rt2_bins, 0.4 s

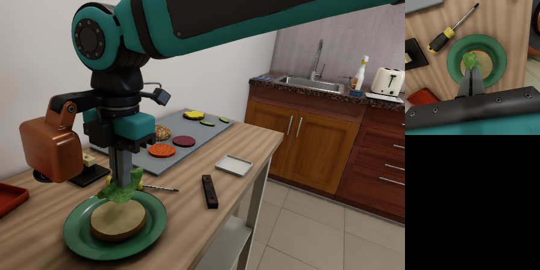R 593 -38 86, 0 0 -100, -99 16 0, 3. Camera 361 264 331, 27 -88 -39, -94 -33 9

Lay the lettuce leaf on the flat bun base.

0 126 135 121 128 128 128 249
